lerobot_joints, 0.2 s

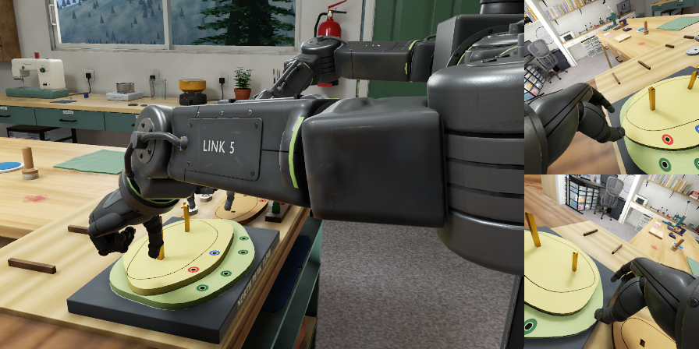R joints 92 25 -109 109 44 -50 102, 503 46 74, -6 34 -94, 98 17 0, 36, tips 13 7 104, 13 73 105, 5 37 62, -8 34 56, -18 33 50. L joints 85 85 -94 118 73 -40 48, 488 312 114, 3 -35 -94, -100 -4 -2, 18, tips 13 -18 105, 13 -61 105, 5 -36 62, -8 -34 55, -18 -33 50. Torso joints 667. Base. Camera 197 739 366, 27 -92 -30, -96 -29 1
{"right_j1.pos": 92.1, "right_j2.pos": 25.2, "right_j3.pos": -109.2, "right_j4.pos": 108.9, "right_j5.pos": 44.4, "right_j6.pos": -50.2, "right_j7.pos": 102.0, "right_grip.pos": 44, "right_thumb_x.pos": 12.5, "right_thumb_y.pos": 6.6, "right_thumb_z.pos": 104.5, "right_index_x.pos": 12.9, "right_index_y.pos": 73.5, "right_index_z.pos": 105.1, "right_middle_x.pos": 5.1, "right_middle_y.pos": 36.6, "right_middle_z.pos": 62.3, "right_ring_x.pos": -8.5, "right_ring_y.pos": 33.9, "right_ring_z.pos": 55.7, "right_little_x.pos": -18.2, "right_little_y.pos": 32.8, "right_little_z.pos": 50.0, "left_j1.pos": 84.7, "left_j2.pos": 84.8, "left_j3.pos": -94.3, "left_j4.pos": 117.8, "left_j5.pos": 73.1, "left_j6.pos": -40.5, "left_j7.pos": 48.3, "left_grip.pos": 22, "left_thumb_x.pos": 12.5, "left_thumb_y.pos": -18.3, "left_thumb_z.pos": 104.7, "left_index_x.pos": 12.5, "left_index_y.pos": -60.7, "left_index_z.pos": 105.3, "left_middle_x.pos": 5.5, "left_middle_y.pos": -36.3, "left_middle_z.pos": 62.4, "left_ring_x.pos": -8.2, "left_ring_y.pos": -33.6, "left_ring_z.pos": 55.3, "left_little_x.pos": -18.0, "left_little_y.pos": -32.8, "left_little_z.pos": 49.7, "t1.pos": 667.0, "forward.pos": 0.0, "left.pos": 0.0, "turn_left.pos": 0.0}

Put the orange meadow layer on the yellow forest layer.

{"right_j1.pos": 92.6, "right_j2.pos": 32.5, "right_j3.pos": -109.5, "right_j4.pos": 115.0, "right_j5.pos": 42.1, "right_j6.pos": -53.5, "right_j7.pos": 105.3, "right_grip.pos": 37, "right_thumb_x.pos": 12.5, "right_thumb_y.pos": 7.6, "right_thumb_z.pos": 104.5, "right_index_x.pos": 12.9, "right_index_y.pos": 71.5, "right_index_z.pos": 105.1, "right_middle_x.pos": 5.1, "right_middle_y.pos": 36.7, "right_middle_z.pos": 63.0, "right_ring_x.pos": -8.1, "right_ring_y.pos": 34.0, "right_ring_z.pos": 55.0, "right_little_x.pos": -18.0, "right_little_y.pos": 33.0, "right_little_z.pos": 50.7, "left_j1.pos": 87.3, "left_j2.pos": 81.2, "left_j3.pos": -91.7, "left_j4.pos": 121.6, "left_j5.pos": 70.0, "left_j6.pos": -47.7, "left_j7.pos": 54.8, "left_grip.pos": 14, "left_thumb_x.pos": 12.5, "left_thumb_y.pos": -23.3, "left_thumb_z.pos": 104.7, "left_index_x.pos": 12.5, "left_index_y.pos": -55.7, "left_index_z.pos": 105.3, "left_middle_x.pos": 5.4, "left_middle_y.pos": -36.3, "left_middle_z.pos": 62.5, "left_ring_x.pos": -8.2, "left_ring_y.pos": -33.7, "left_ring_z.pos": 54.8, "left_little_x.pos": -17.9, "left_little_y.pos": -32.8, "left_little_z.pos": 49.8, "t1.pos": 666.6, "forward.pos": 0.0, "left.pos": 0.0, "turn_left.pos": 0.0}
